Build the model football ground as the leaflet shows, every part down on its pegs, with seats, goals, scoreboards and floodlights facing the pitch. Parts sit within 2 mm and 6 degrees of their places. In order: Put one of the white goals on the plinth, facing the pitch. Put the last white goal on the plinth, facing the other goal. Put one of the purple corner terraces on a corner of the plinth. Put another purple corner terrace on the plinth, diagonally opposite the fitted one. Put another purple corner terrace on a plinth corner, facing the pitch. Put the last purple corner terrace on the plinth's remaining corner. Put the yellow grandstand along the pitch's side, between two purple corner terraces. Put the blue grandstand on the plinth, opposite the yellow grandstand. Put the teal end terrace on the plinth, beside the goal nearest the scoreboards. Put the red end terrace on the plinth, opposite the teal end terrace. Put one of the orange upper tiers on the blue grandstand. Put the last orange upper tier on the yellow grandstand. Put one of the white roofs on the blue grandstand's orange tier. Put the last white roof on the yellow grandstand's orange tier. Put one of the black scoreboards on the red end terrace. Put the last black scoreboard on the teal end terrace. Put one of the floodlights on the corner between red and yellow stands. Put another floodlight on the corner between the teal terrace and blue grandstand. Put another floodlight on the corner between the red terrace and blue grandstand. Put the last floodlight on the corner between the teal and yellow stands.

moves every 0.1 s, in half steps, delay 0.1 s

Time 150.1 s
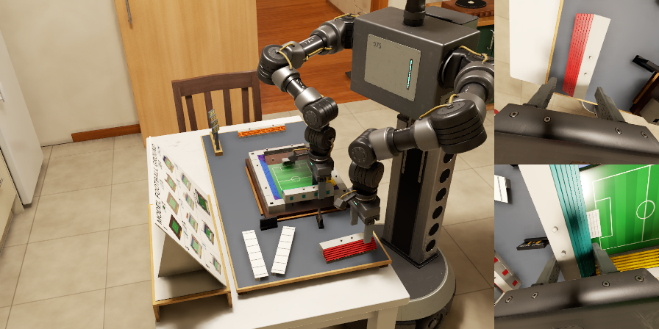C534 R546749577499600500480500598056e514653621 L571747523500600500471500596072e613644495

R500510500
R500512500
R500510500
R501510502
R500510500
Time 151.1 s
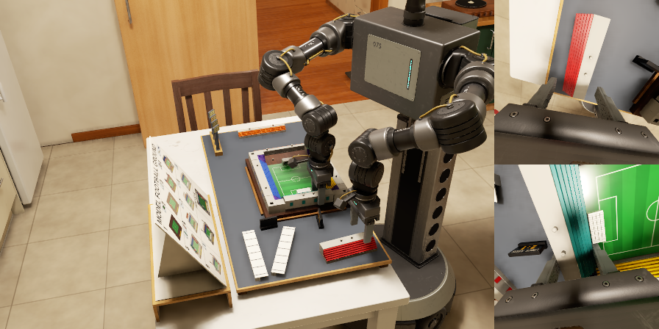C534 R546755577499600500480500598056e514658620 L571747523500600500471500596072e613644495

R500510500
hold
hold
hold
hold
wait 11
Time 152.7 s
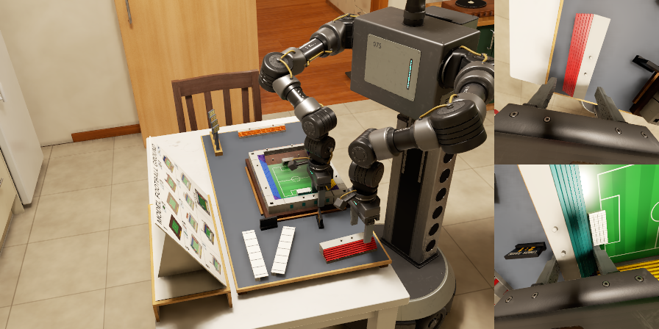C534 R546757577500600500480500598056e515659620 L571747524500600500471500596072e613644495

hold
hold
hold
L501508502
L503520501
L503534501
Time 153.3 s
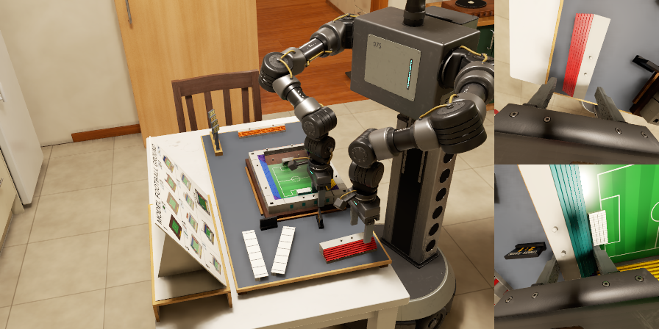C534 R546757577500600500480500598056e515659620 L571747524500600500471500596072e613644495

L503544501
L501550502
L500550500
L500538500
L500526500
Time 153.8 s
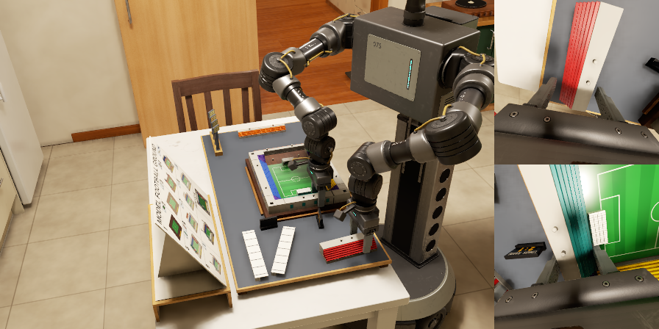C534 R546757577500600500480500598056e515659620 L571758524500600500471500596072e612652496

L501514502
hold
L500500500
R500502500500500500510 L500500500500498500460
R500502500500500500504 L500500500500498500460
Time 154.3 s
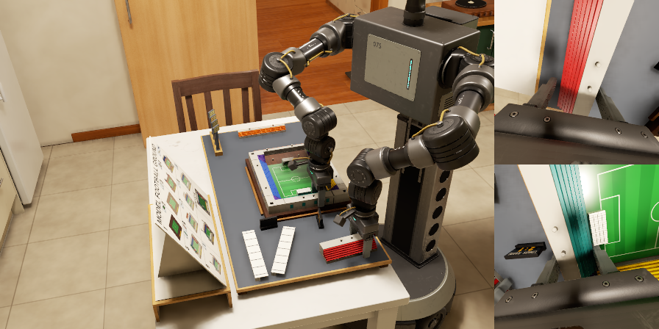C534 R546757577500600500480500598056e515659620 L571762524500600500471500596072e611655496

L500500500500500500460
L500500500500500500460
L500500500500500500490
L500500500500500500490
L500500500500500500490
hold
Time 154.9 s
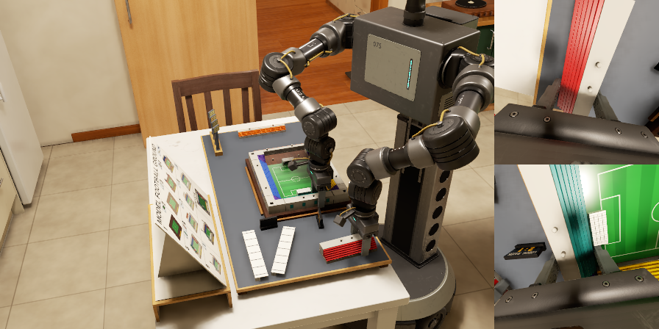C534 R546757577500600500480500598060e515660620 L571762524500600500471500596056e611655496

hold
hold
hold
R501490502 L500492500
R501476502 L500486500
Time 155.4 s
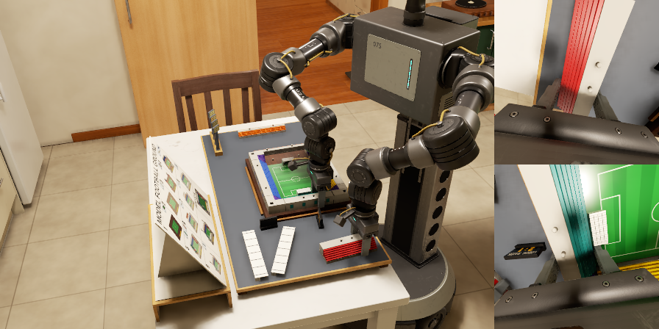C534 R546757577500600500480500598060e515660620 L571762524500600500471500596056e611655496

R500454500 L500476500e501476497
R498438501500500500484 L501472502
R493432509500498500500 L501474502
R484438521500496500500e484436521 L498480501
R462454547500492500500e473428540 L498488501
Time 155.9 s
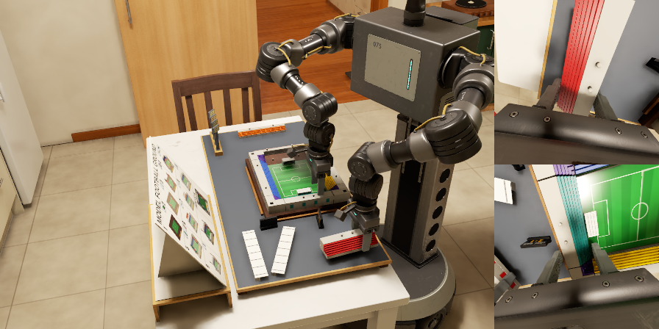C534 R545744578499600500479500598048e513651622 L571756524500600500471500596056e612651496

R440468572500488500500
R422478594502484499500
R415482603501480497500
R412482606500480500500
R413482604500480500500
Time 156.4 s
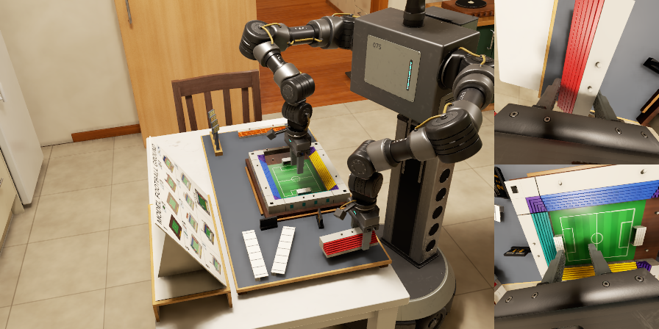C534 R527736598500600500467500594044e501639640 L571756524500600500471500596056e612650496

R415482603502480499500
R413480604502482499500
R412480606500482500500
R412482606500480500500
R415482603500480500500
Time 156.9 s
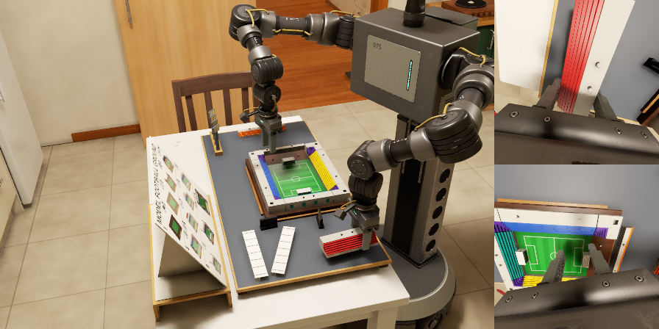C534 R505732624500600499451500587044e490635673 L571756524500600500471500596056e612650496

R417482598503482501500
R430484585503486501500e508486589
R443488569500488500500
R459490550500490500500
R474494532
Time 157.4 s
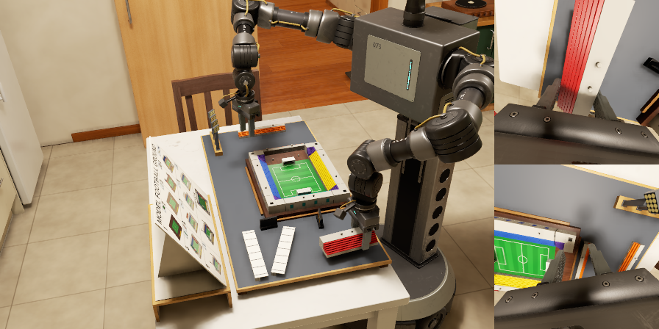C534 R487728645500600500440501580044e491633699 L571756524500600500471500596056e612650496

R489498515
hold
R500498500
hold
R500500500500498500500
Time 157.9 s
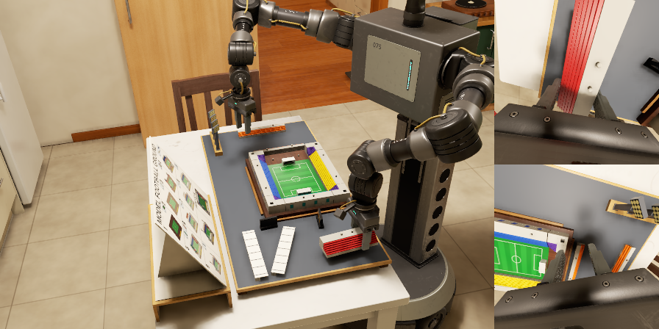C534 R484727648500600500439500579044e491633703 L571756524500600500471500596056e612650496

hold
R500500500500500500500
R500496500 L500496500
R500484500e500484500 L500484500e500484500
R502468499e500466500 L500466500e500466500
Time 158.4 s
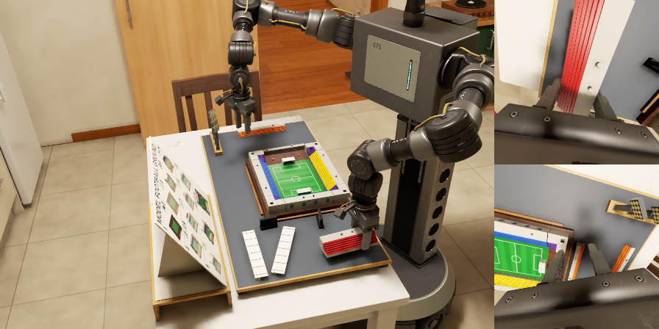C534 R484727648500600500438500579044e491633703 L571755524500600500471500596056e612650496

R502452499e500454500 L501450502e502452499
R503446501e501450502 L503444501e502448499
R501444502e501448502 L502444499e502448499
R500454500e500452500 L500454500e500452500
R500470500e499464496 L500470500e498466501
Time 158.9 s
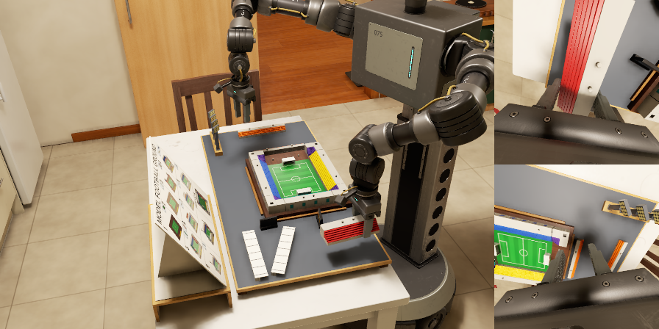C534 R484714648500600500438500579044e492622703 L571743524500600500471500596056e612639496

L500486500
hold
R500500500
hold
hold
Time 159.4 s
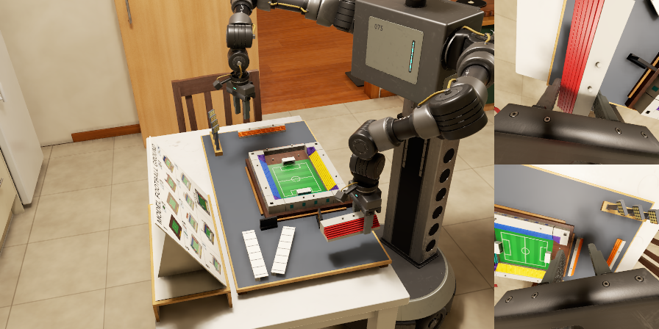C534 R484712648500600500438500579044e491618703 L571740524500600500471500596056e612634496

hold
B500500497
B500500487
B500500470
R500500504 L497498503 B500500454
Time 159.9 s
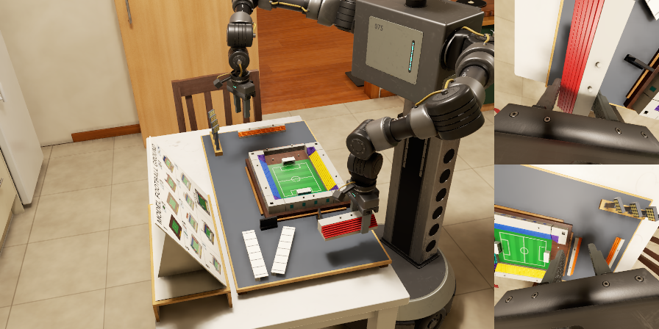C534 R485712651500600500440500580044e492617705 L568740525500600500473500596056e610634496

B500500442
R498500507 L498498505500502500500 B500500433
R501500504 B500500430
R503498501 L500498500 B500500431
B500500437
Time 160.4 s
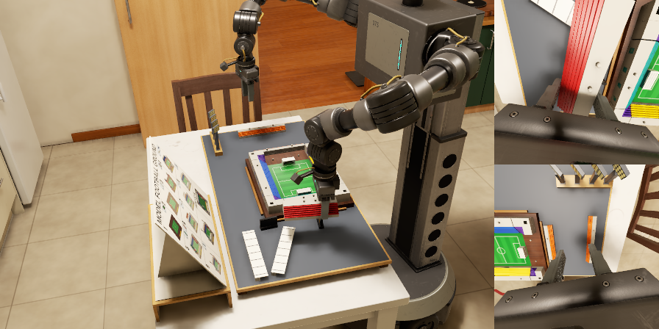C534 R491712686500600500460500592044e509618734 L543740544500600500497500600056e579634505

B500500446
L502498499 B500500459
R500500496 B500500474
hold
R500498494 L502500495
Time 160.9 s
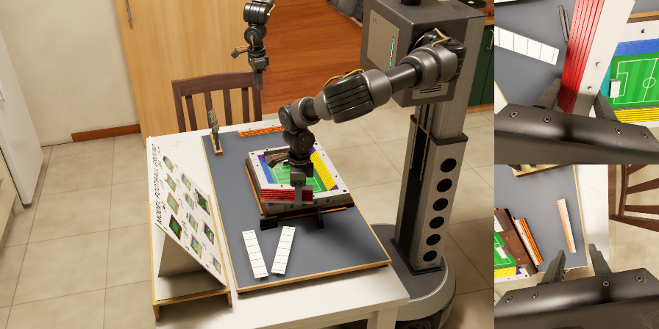C534 R499712708500600500475500597044e528618755 L528740560500600500512500599056e555634517

L502500495
hold
hold
hold
hold
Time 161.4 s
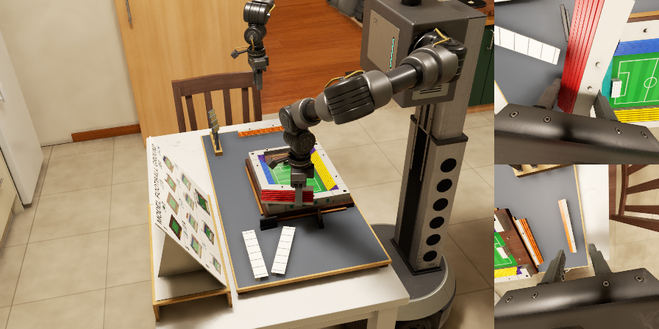C534 R499712707500600500475500597044e527618755 L529740559500600500512500599056e555634517

hold
hold
L502500521500498500500
L503500546500496500500
L504500584500492500500
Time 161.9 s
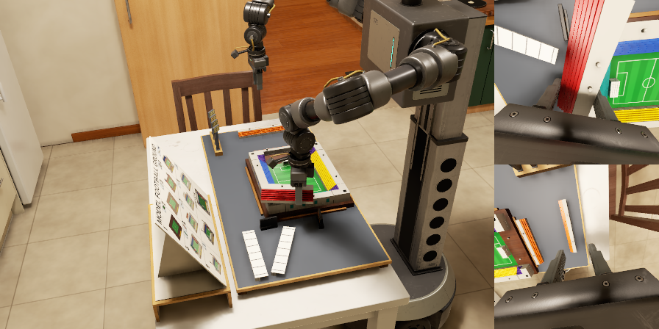C534 R499712707500600500475500597044e527618755 L529740561500600501511499599056e555635518

L504500612500488500500
L506502633500486500500
L508502638501486502500e445514613
L507502643501486502500
L507502641501486502500
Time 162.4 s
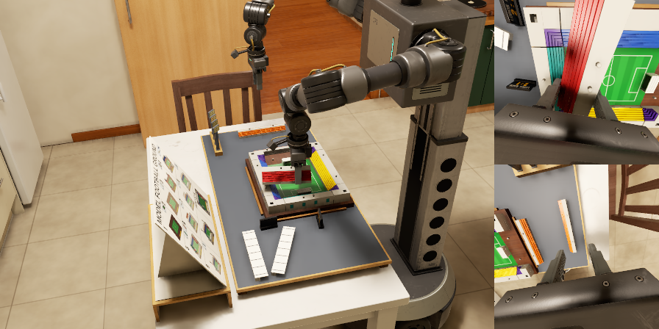C534 R499712707500600500475500597044e527617755 L530741591500600500500500600056e543638538

L508502638500486500500
L509502640500484500500
L509502640500484500500
L507504636501486502500
L506506622501488502500e504514618
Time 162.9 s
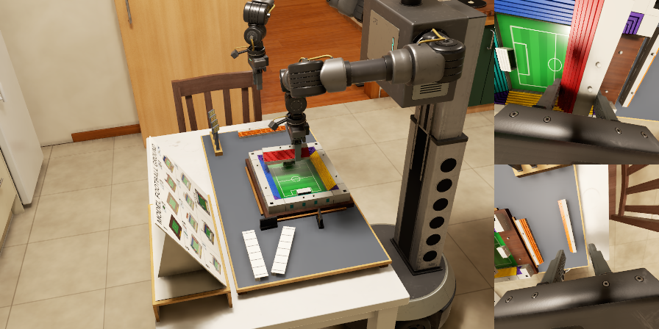C534 R499712707500600500475500597044e527617755 L531742627501600500487500599056e535644570

L505508597501490502500e509512597
L504514561e509514563
L501518532
L501514508501498502500
hold
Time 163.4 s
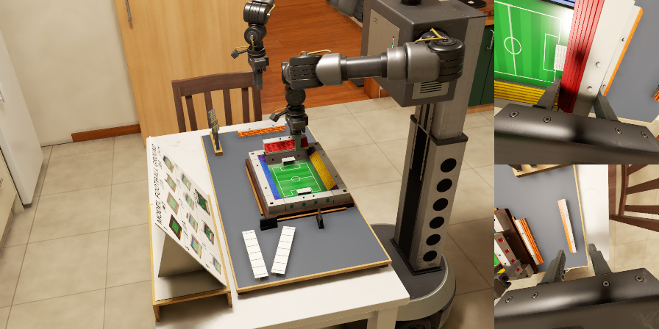C534 R499712708500600500475500597044e527617755 L532746645500600500481500598056e537648591

hold
hold
L500500500
hold
hold
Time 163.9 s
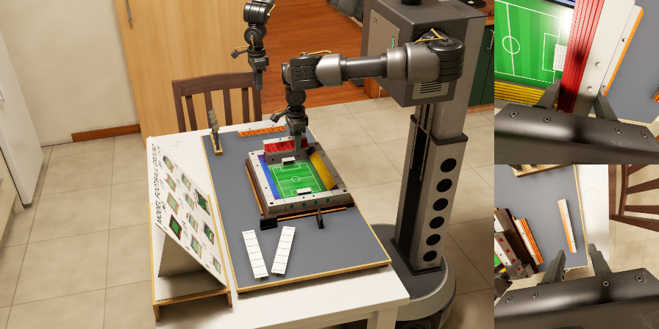C534 R499712708500600500475500597044e527617755 L532746645500600500480500598056e537648591

hold
hold
hold
hold
L500500500
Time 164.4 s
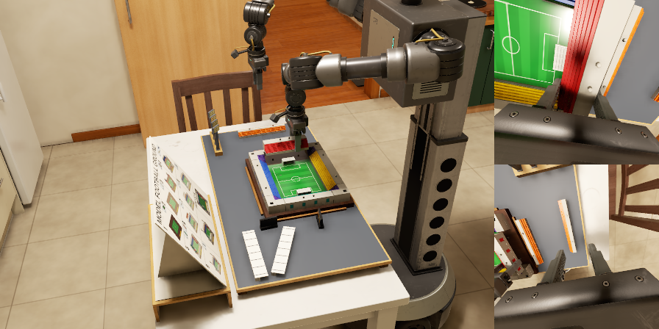C534 R499712707500600500475500597044e527617755 L532746645500600500480500598056e537648591

L500506500
L500510500501500497500
L500510500
L498510501500500500500
L500510500
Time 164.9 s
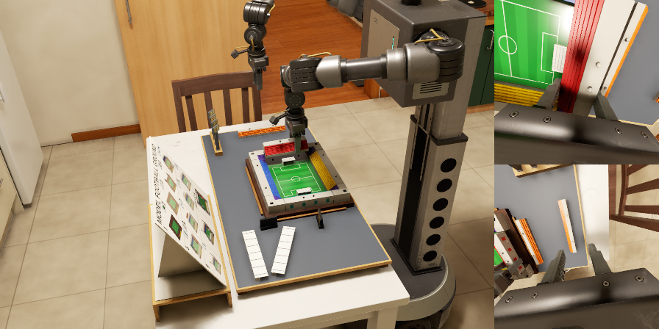C534 R499712707500600500475500597044e527617755 L532748645501600501480500598056e537650591

L500510500
L502510499
L502512499
L500512500
L500510500
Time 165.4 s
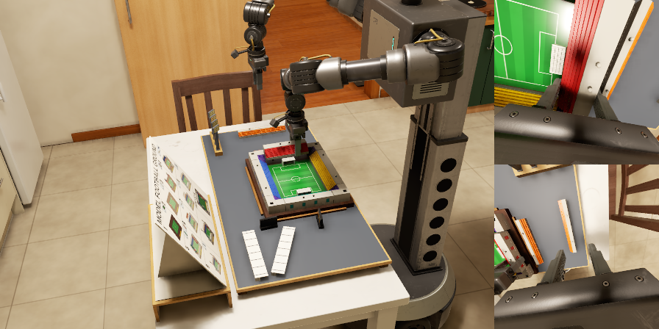C534 R499712707500600500475500597044e527617755 L532751645501600500480500598056e538652592

L500510500
L500510500
L500510500
L500510500
L500510500
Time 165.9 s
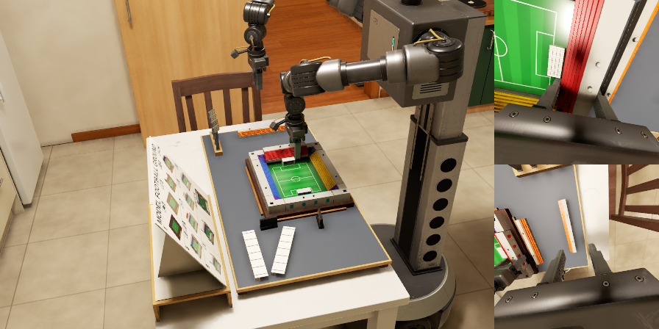C534 R499712707500600500475500597044e527617755 L532754645501600500480500598056e538654593

L500510500e503520497
L502510499e503526492
L502508499
hold
hold
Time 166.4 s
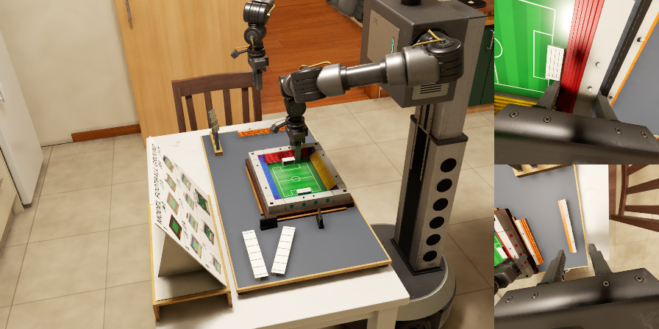C534 R499712707500600500475500597044e527617755 L532757645500600500480500598056e539658592

L500500500
hold
hold
hold
hold
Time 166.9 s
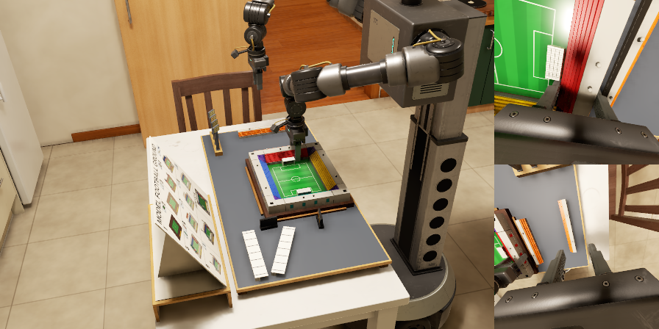C534 R499712707500600500475500597044e527617755 L532757645500600500480500598056e539659592

hold
hold
hold
hold
hold
hold
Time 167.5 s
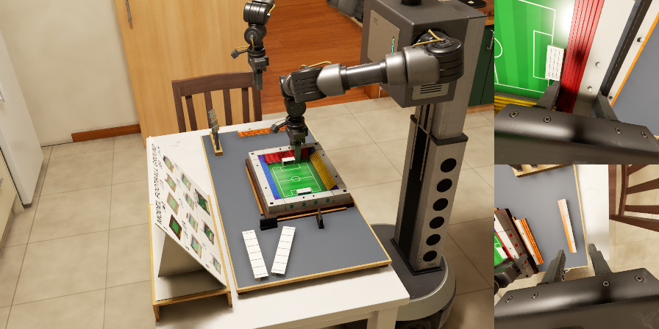C534 R499712707500600500475500597044e527617755 L532757645500600500480500598056e539659592

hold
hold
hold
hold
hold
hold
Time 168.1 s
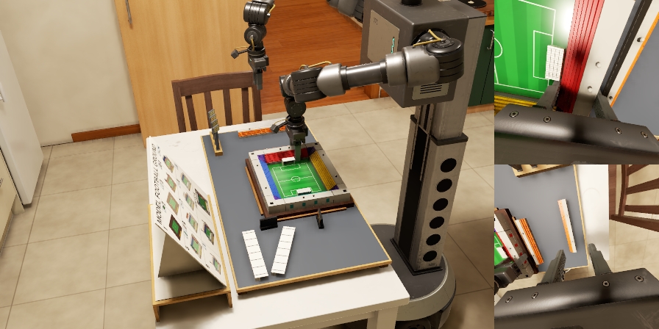C534 R499712707500600500475500597044e527617755 L532757645500600500480500598056e539659592

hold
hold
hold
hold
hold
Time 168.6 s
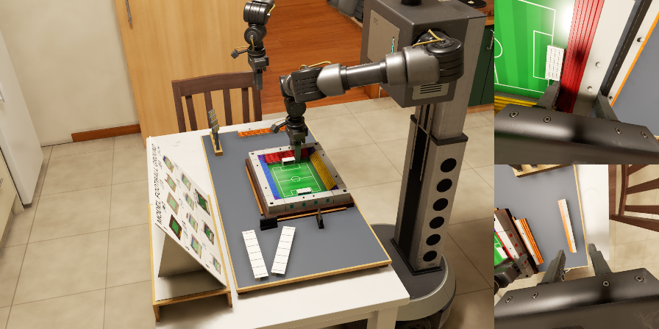C534 R499712707500600500475500597044e527617755 L532757645500600500480500598056e539659592

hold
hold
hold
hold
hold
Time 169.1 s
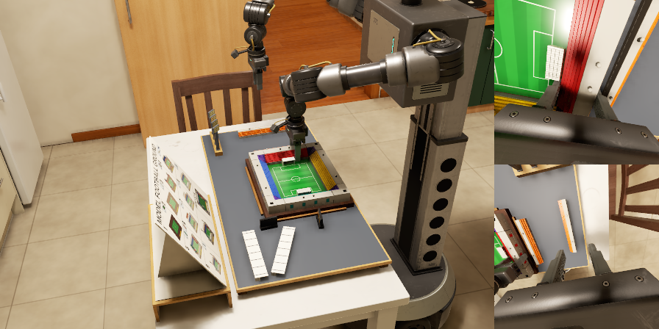C534 R499712707500600500475500597044e527617755 L532757645500600500480500598056e539658592

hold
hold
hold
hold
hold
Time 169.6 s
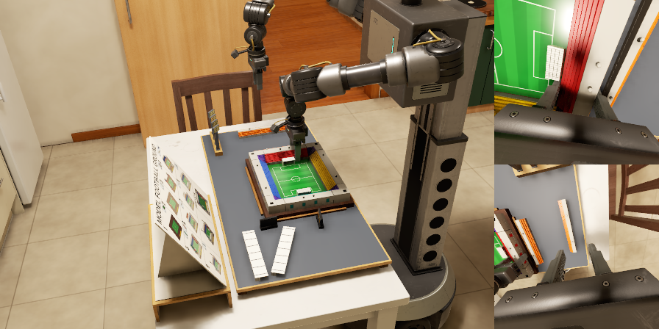C534 R499712707500600500475500597044e527617755 L532757645500600500480500598056e539658592

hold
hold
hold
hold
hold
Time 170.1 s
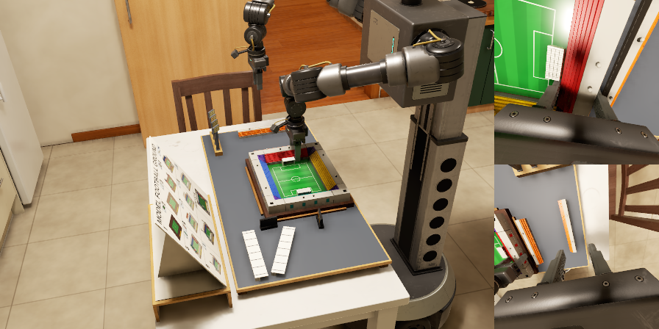C534 R499712707500600500475500597044e527617755 L532757645500600500480500598056e539658592

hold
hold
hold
L500502500502500499510
L500502500502500499504
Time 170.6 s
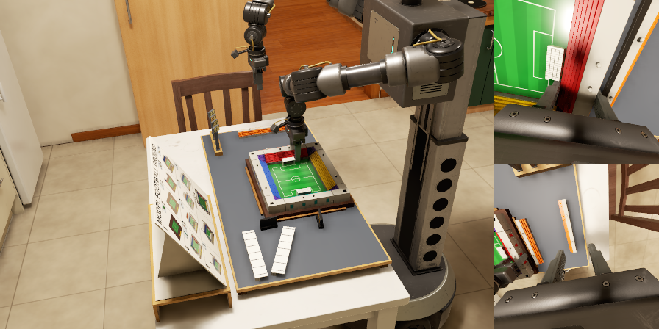C534 R499712707500600500475500597044e527617755 L532757645500600500480500598056e539658592

L502500499
R501512497 L502492499
R502530493500502500500 L500482500
R504562488 L500460500
R506590481500504500500 L500440500500500500494
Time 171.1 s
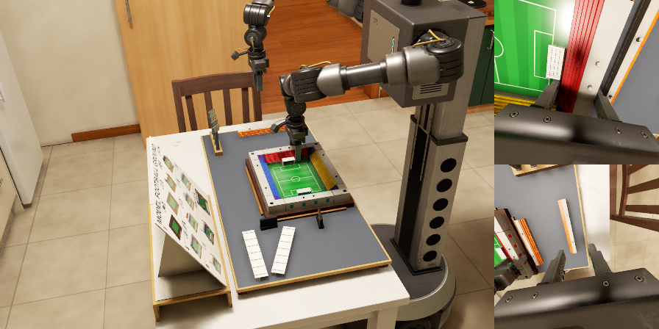C534 R499715707500600500475500597044e527619754 L532755645500600501480499598060e538658591

R507606478500504500500 L497434493499498498500
R508608476500504500500 L494438483499494498500
R507598478500504500500 L485458454500484500500
R506582481501504502500 L477480423500472500500
R504558488e496552491 L466496395500462500500e492490407
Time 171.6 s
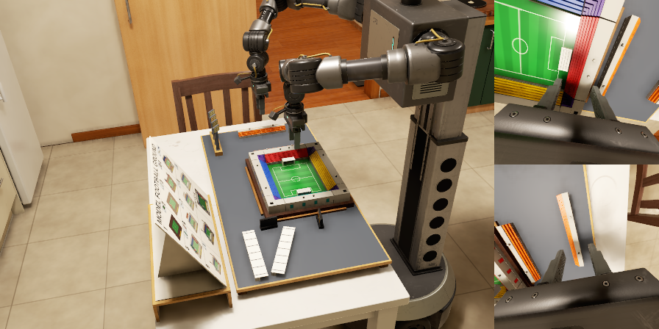C534 R501739702501600500479500598044e520635747 L531741641500600501475499597054e536648585

R503538490499502503500e499536498 L461502380500458500500e499476396
R503520497e501522502 L459504370499454498500e504478393
Re499504498 L460502372499454498500
R500500500500500500500 L459504370500454500500
L456504369500454500500
